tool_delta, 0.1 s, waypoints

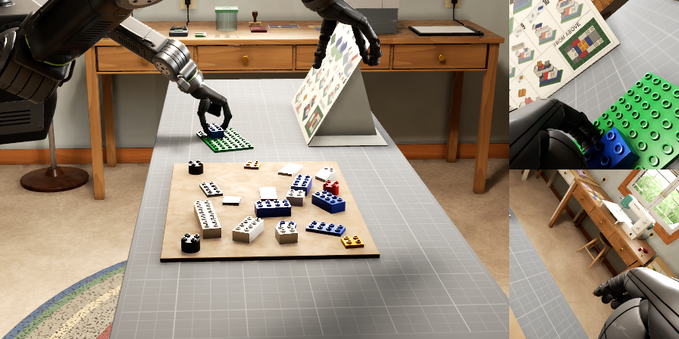R 152 268 1360, 0 100 0, 92 0 40, 81, tips 13 -10 103, 18 89 104, 3 90 105, -11 90 102, -24 88 86. L -96 538 1885, 1 100 0, -95 1 -32, 25, tips 13 -19 104, 19 -57 105, 5 -57 105, -9 -36 47, -18 -35 43. Base. Camera 565, 0 32 95, 100 0 0

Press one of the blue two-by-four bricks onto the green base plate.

R501502501500500500500 L498499516499500500486t504464485i498518494m499517493r500500500l500500500 B500500500
